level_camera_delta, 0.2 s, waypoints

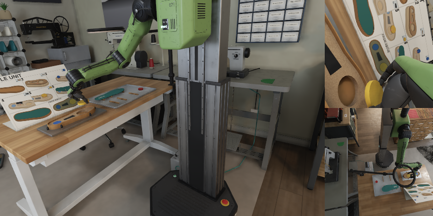R -486 374 1088, 23 83 51, -89 -4 46, 32, tips 15 14 124, 15 78 125, 6 44 63, -10 43 56. Base. Camera 464, -2 38 92, 100 7 0

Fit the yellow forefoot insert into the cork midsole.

R500500501500500500485t500513498i501489499m500500500r500500500 B500500523
